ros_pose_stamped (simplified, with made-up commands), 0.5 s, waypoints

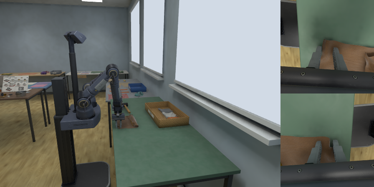R 339 -159 13, 0 0 -100, -100 -1 0, 25. L 349 86 13, 0 0 -100, 100 1 0, 25. Base. Camera 260 -1587 688, 19 95 -25, 98 -19 0
right_pose: {position: {x: 0.3391, y: -0.1594, z: 0.0131}, orientation: {x: 0.710, y: -0.704, z: 0.003, w: 0.000}}
right_gripper: {position: 0.0255}
left_pose: {position: {x: 0.3492, y: 0.0860, z: 0.0132}, orientation: {x: -0.702, y: -0.712, z: 0.001, w: 0.002}}
left_gripper: {position: 0.0254}
base: {forward: 0.0000, left: 0.0000, turn_left: 0.000}

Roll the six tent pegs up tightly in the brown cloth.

right_pose: {position: {x: 0.3441, y: -0.1593, z: 0.0107}, orientation: {x: 0.709, y: -0.705, z: 0.002, w: 0.001}}
right_gripper: {position: 0.0146}
left_pose: {position: {x: 0.3542, y: 0.0859, z: 0.0106}, orientation: {x: -0.702, y: -0.712, z: 0.002, w: 0.004}}
left_gripper: {position: 0.0143}
